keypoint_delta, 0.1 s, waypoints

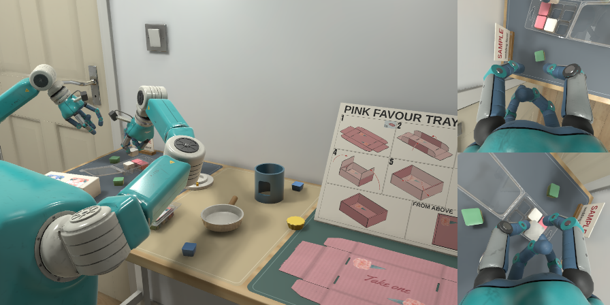R -304 463 1283, -40 84 37, 68 0 73, 21, tips 0 -17 124, 28 0 123, 0 17 124, 17 0 79. L -448 418 1362, 54 82 17, 30 0 -96, 43, tips 0 29 123, 28 0 123, 0 -28 123, 17 0 79. Base. Camera 540, -1 35 94, 100 2 0

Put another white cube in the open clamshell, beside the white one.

R496517506511501510492500490t500507498i500500501m500490496r500500500 L500500500501500495499500504i500500500m500500500r500500501 B499500500
